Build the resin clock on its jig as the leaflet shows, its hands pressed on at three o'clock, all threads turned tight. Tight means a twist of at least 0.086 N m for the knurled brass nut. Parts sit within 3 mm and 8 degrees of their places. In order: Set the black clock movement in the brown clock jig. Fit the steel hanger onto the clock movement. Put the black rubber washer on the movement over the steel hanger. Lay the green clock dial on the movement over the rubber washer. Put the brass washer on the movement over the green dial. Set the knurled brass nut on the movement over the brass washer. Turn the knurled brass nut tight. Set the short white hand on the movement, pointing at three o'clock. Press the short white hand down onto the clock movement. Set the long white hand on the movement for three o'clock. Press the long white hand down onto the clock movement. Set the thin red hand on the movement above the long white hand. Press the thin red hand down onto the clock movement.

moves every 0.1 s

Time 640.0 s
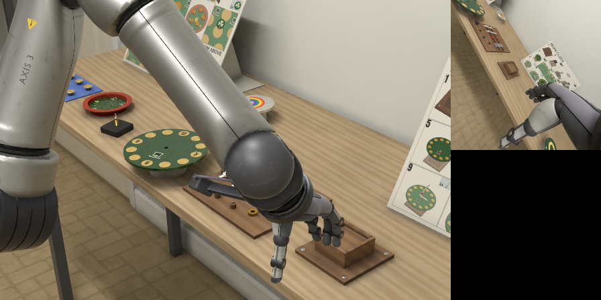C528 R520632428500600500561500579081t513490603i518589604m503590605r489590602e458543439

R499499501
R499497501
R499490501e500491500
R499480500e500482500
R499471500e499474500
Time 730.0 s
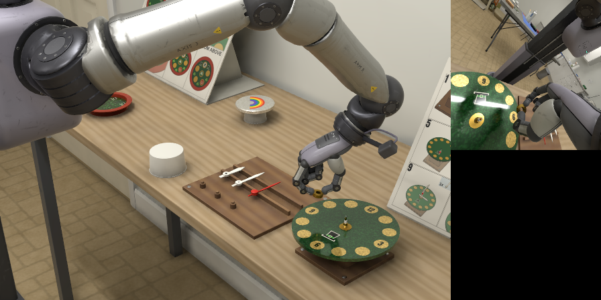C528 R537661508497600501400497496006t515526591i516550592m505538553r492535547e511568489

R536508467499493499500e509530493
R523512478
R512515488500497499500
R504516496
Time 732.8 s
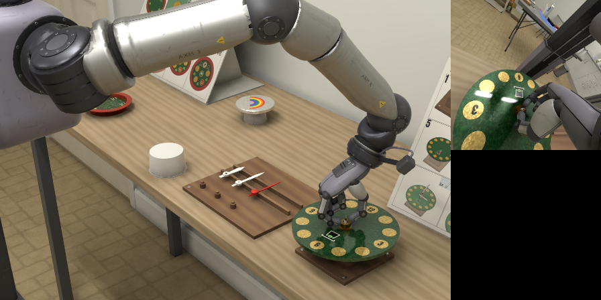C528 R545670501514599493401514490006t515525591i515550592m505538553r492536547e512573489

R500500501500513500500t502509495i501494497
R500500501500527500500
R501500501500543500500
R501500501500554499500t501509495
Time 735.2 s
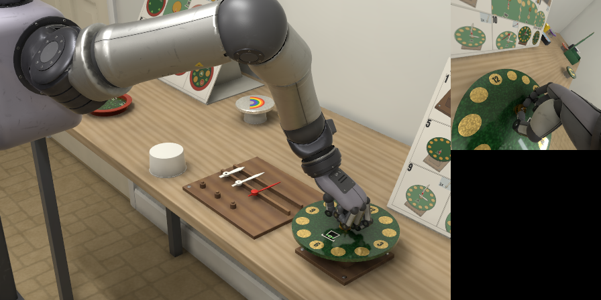C528 R545671499495599516573514433006t515525591i516550591m505538553r492536547e506569461

R497499500500533499500t500503499i500498500
R498499500500520500500t500499500i500501500
Rt500498500i500502500
R499499500500504500500t500496500i500504500
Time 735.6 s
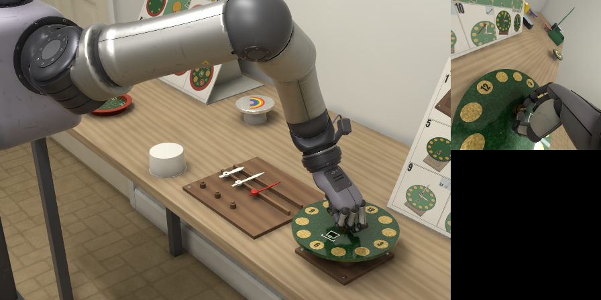C528 R545671499499599516555514417008t515524591i516551591m505538553r492536547e508570465

Rt500496500i500506500m500500502r500499502
Ri499505500m500499505r500499504
Rm500500505r500499504
Rt499500500m500500505r500499505
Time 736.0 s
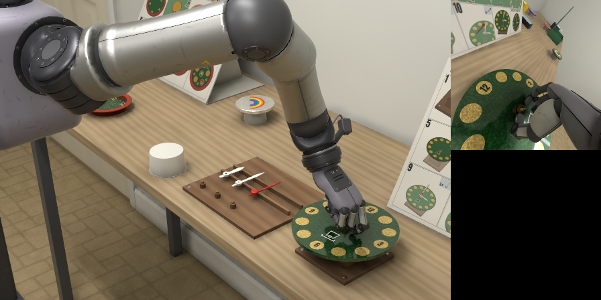C528 R545671499500599516554514417014t515520591i515557591m505537558r492535551e508570465

R500500501495492499500m500500504r500499504
R500500502486479498500m500499503r500499503e505497517
R501500503483462497500m500500502
R501499503487447497500r500500501
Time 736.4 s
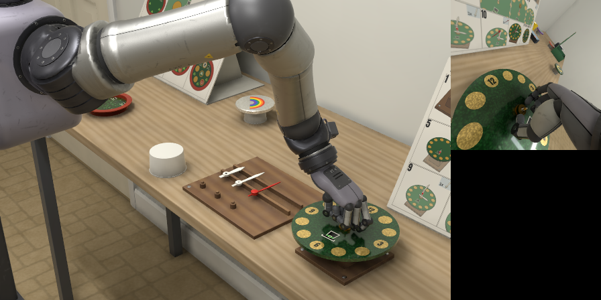C528 R545671499500600503575502433014t514521591i515557591m505537562r492534555e509569469

R502498502494436498500m500500501
R500498501499431499500
R499499501500430500500e479494459
R498499502500432500500
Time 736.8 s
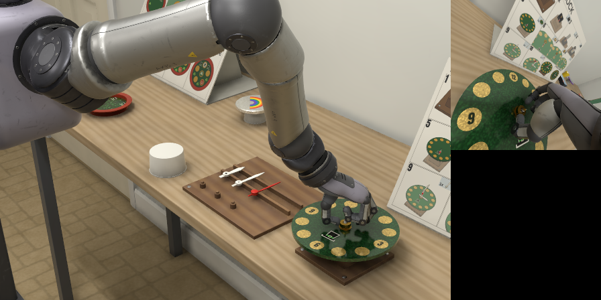C528 R546671499500600500600500505014t514521591i515557591m505536562r492534555e504566460

R499500502500432500500
R499499503500431500500
R498500502500429500500
R498500502500428500500
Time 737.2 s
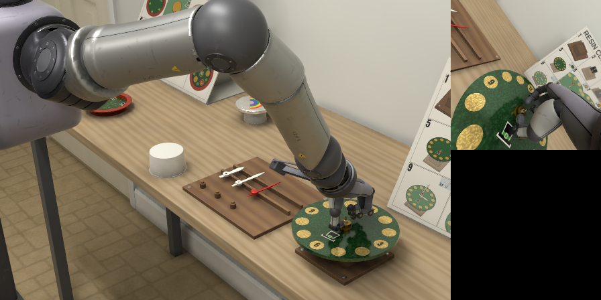C528 R546670500500600500565500576014t514521591i515557591m505536562r492534555e500568450

R498500501499427500500e502530488
R498500500499427500500
R498499500499427500500e519527517
R497499500500428501500
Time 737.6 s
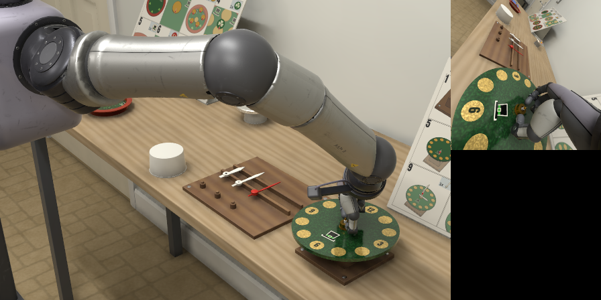C528 R546671500501600499487501599014t514521591i515557591m505536562r492534555e502578449

R497499501500428501500
R496499502501427501500
R496499503501427501500
R495499502500428501500
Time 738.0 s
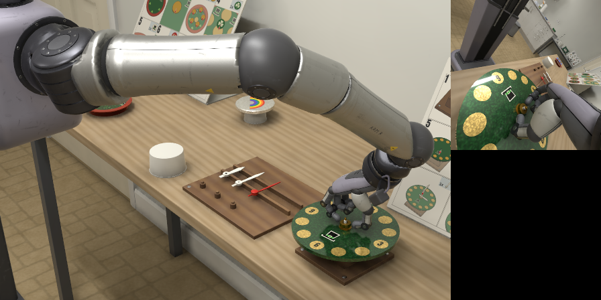C528 R546671500501600500417501556014t514521591i515557591m505536562r492534555e511583464

R496499502500433501500
R497499501500442501500
R498499500500458501500t500505500i500495500
R498500500500476500500
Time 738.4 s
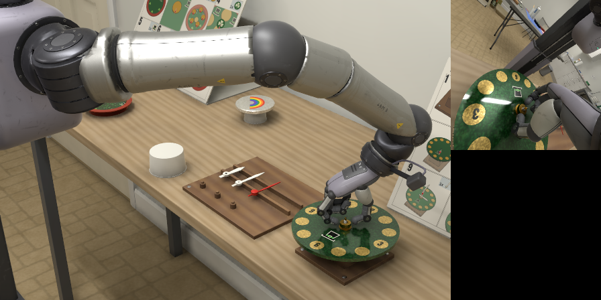C528 R545671501500600500400500496010t514523591i515555592m505536562r492534555e514585478

R498501500t501504500i501495500
Rt501502500i501495500
R499500500t500497500i500497500
R499500500t500500499i500498499m500500499
Rt501505497i501496497m500500497r500500498
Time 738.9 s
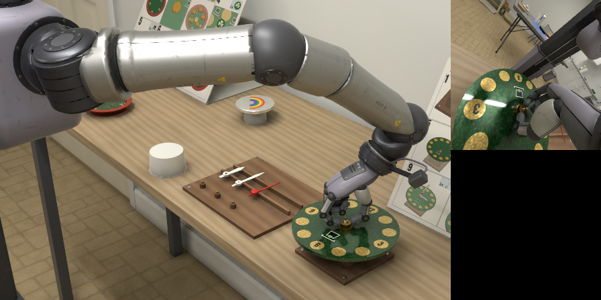C528 R545671500500600500400500491008t514524590i515551592m505536562r492534555e514585479

Rt501507497i501495497
R499500500500502500500t500504498i500497498m500500497r500500498
R499500500500513500500t500505499i501494498m500500497r500500498
R499500500500526500500r500500498
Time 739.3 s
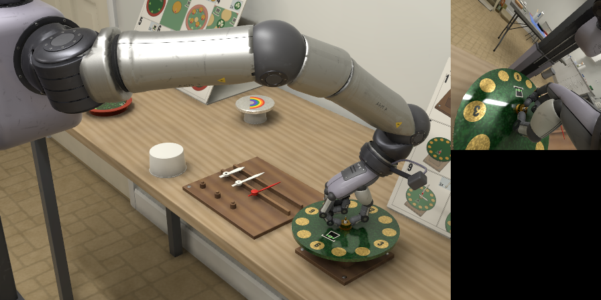C528 R545671501500600500400500499006t514525590i515551591m505537558r492534552e514585479

R500500500500542500500m500500497r500500498
R500500500500554500500t501506498i501493497r500500498
R500500500500561500500t502507497m500500497r500500498
R501500500500564500500r500500498
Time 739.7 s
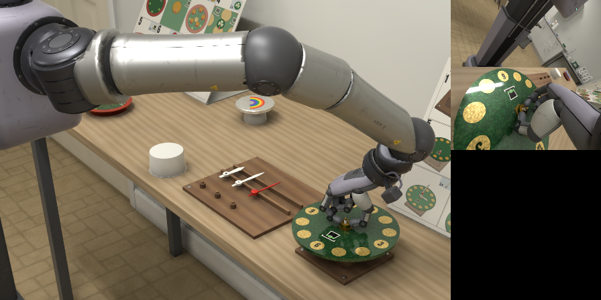C528 R545671501501600500417501555006t513525590i515550591m505537555r492534550e512584469

R501500500500565501500m500501498r500500498
R501500499501565501500r500501498
R500500499501565500500
R500500499501565500500e473486461
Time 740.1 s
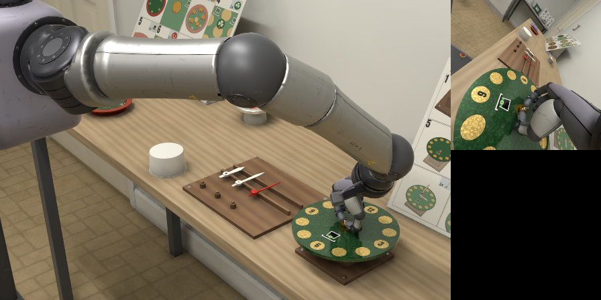C528 R546671500501600499476501597006t514526590i515551591m505538553r492535548e506581453

R500500500501563500500
R499500500501561500500r500501499
R499500500501558500500
R499500499500557500500
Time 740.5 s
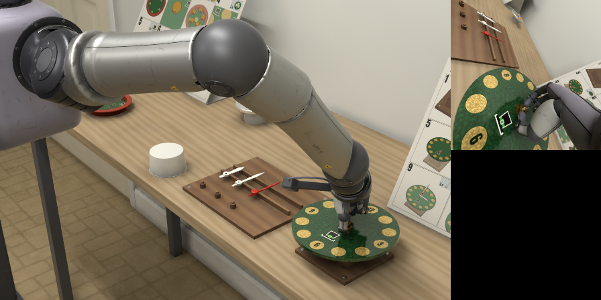C528 R546671500500600500544500590006t514526590i515551591m505538553r492536547e500574446

R499500499500556500500
R499500498500555500500
R499500498500554500500e510486523
R499500498500553500500
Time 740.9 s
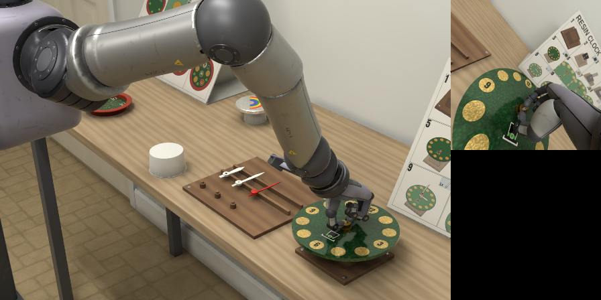C528 R546671500500600501589500546006t514526590i515551591m505538553r492536547e501566452

R498500499499553500500
R498500499499553500500e514500528
R498501499499554500500
R498501499500555500500
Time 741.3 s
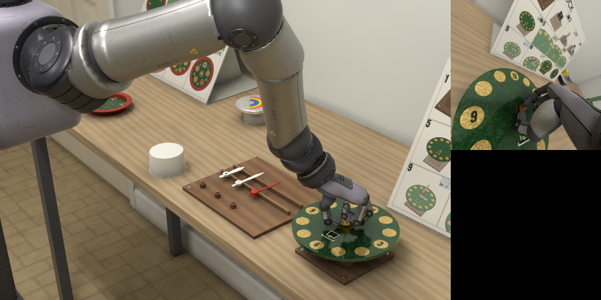C528 R546671499500600500599500486006t514526590i515550591m505538553r492536547e505565462

R498501499500556500500
R498501500500556500500
R498501500500551500500
R498501501500544500500t501505498i501494497
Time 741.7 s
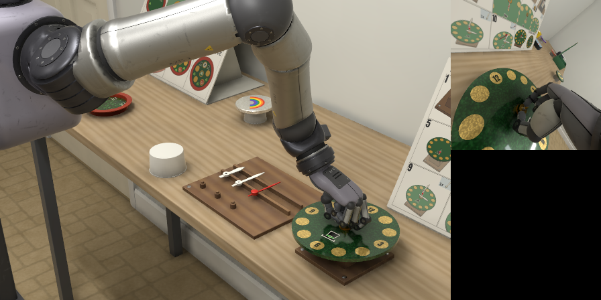C528 R545671499500600500572500431006t515525590i515550591m505538553r492536547e509568472

R499501501500532500500t500502499i500498499
R499500500500520500500t500499500i500501500
Rt500497500i500502500
R500500500500503500500t500496500i500503500
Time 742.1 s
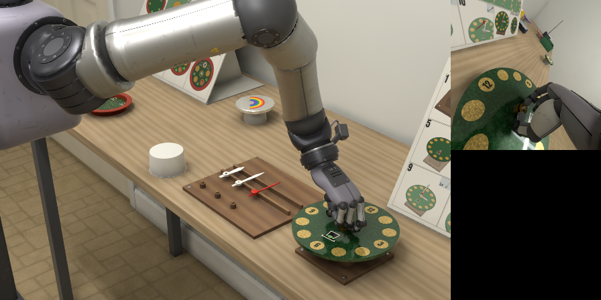C528 R545672499500600500554500416009t515524590i515552591m505538553r492536547e510570476

Rt499495500i499504500
Rt499497500i499505500m500500501r500500501
Rt500500501m500499504r500499504
Rm500500505r500499504
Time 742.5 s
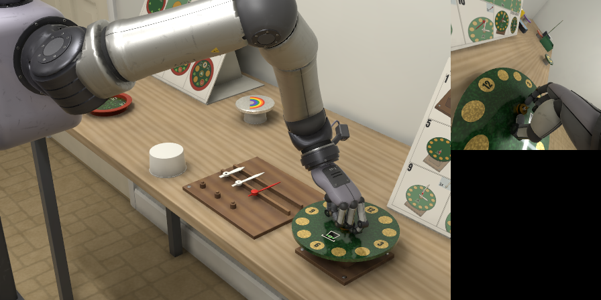C528 R545672499500600500554500416014t514521590i514557591m505537556r492535549e511570476

R499499500500493500500m500500505r500499505
R500498500500479500500m500500505r500499504
R500497500500463500500r500499504e493493480
R501497501500450500500m500500503
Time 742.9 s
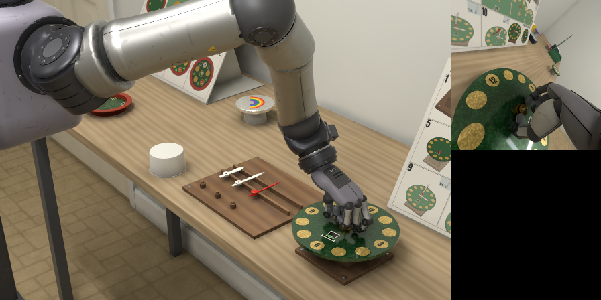C528 R546671499500600500574500433013t514521591i514558591m505537561r492534554e510568474

R500497501500442500500
R500498501500439500500r500500501
R499499501500439500500
R499499502500440500500
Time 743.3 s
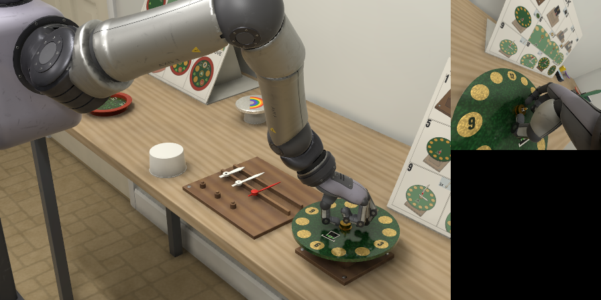C528 R546671499500600500600500496014t514521591i514558591m505537562r492534555e505565463

R499500502500441500500
R499499502500442500500
R499500501500443500500
R499499501500443500500
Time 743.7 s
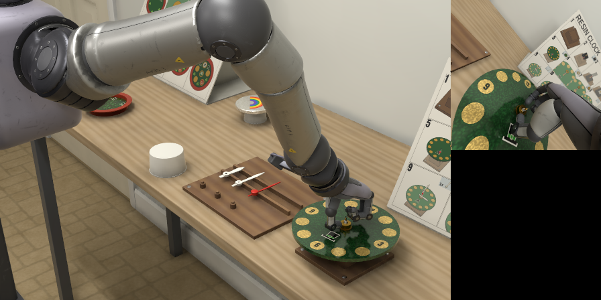C528 R546671500500600500581500559014t514521591i514558591m505537562r492534555e501566453

R499500501500442500500
R499500502500442500500e497527482
R499500502500441500500
R498499501500439500500
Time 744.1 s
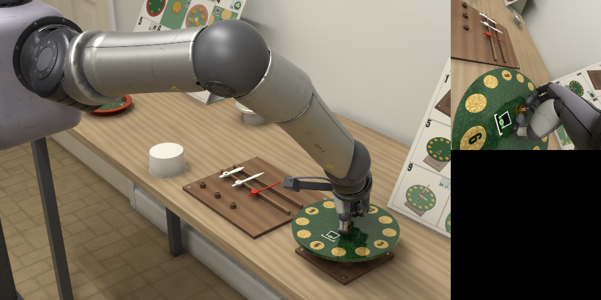C528 R546671500500600500526500597014t514521591i514558591m505537562r492534555e500574446

R498499501500436500500
R498499500500433500500
R497499501500430501500
R497499502500427501500
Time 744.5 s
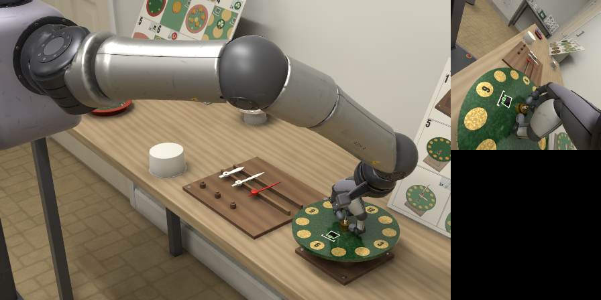C528 R546671500501600499450501587014t514521591i514558591m505537562r492534555e506581454

R496499503500426501500
R496499503500426501500
R496499502500431501500
R496499501500440501500
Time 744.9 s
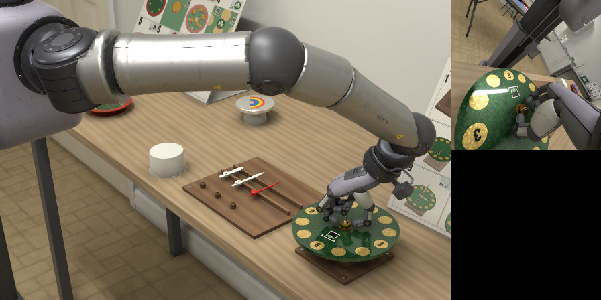C528 R545671500501600500402501522014t514521591i514558591m505537562r492534555e513585472

R497499500500456501500t500505499i500495500
R498500500500475501500
R499501500t500504500i500495500
R499501500500497500500t500498500i501495500
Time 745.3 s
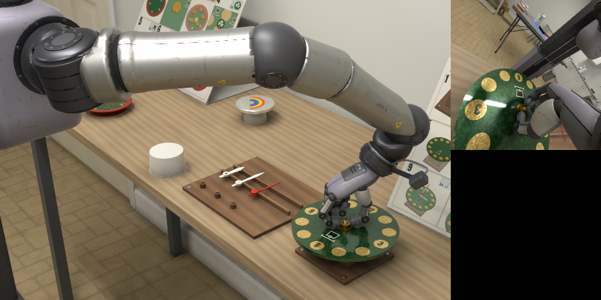C528 R545671500500600500400500492008t514525590i515553592m505537562r492534555e514586479

Ri501495500
Rt500500499i500499499
Rt500505498i500497498m500500498r500500498
Rt501509497i501495497m500500497
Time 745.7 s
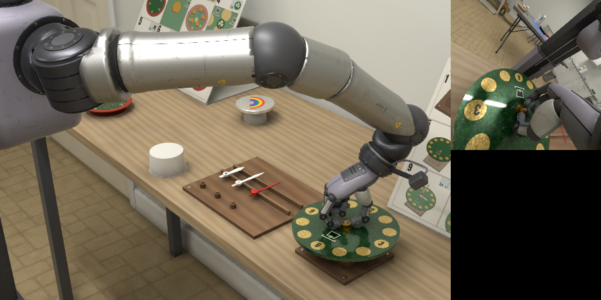C528 R545672500500600500400500491007t514524590i515551591m505537561r492534554e514586479

R499499501500502500500r500500497
R498499501500513500500t501508498i501493497m500500497
R499499501500527500500i501492497r500500498
R499499501500543500500m500500497r500500498
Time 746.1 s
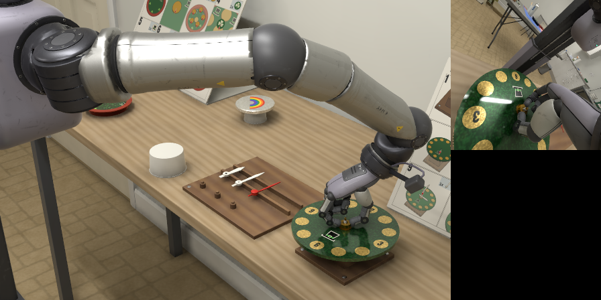C528 R545671501500600500400500509006t514525590i515550591m506537558r492534552e514586477

R500500500500555500500r500500498
R501500500500562500500
R501500499500564500500t502508497m500500498r500500498
R501500499500565500500
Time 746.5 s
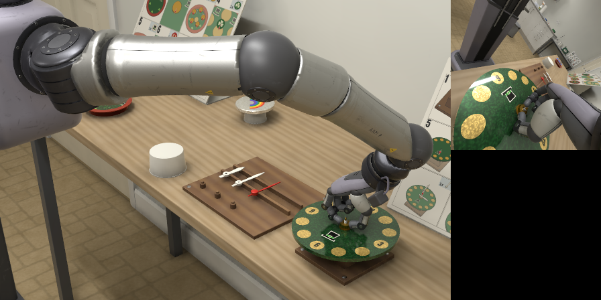C528 R546671501501600500429501571006t514525590i515550592m506537555r492534549e511584465

R500500499500565500500
R500500499500565500500m500500498r500501498
R500500500501564500500e473487462
R499500500501561500500
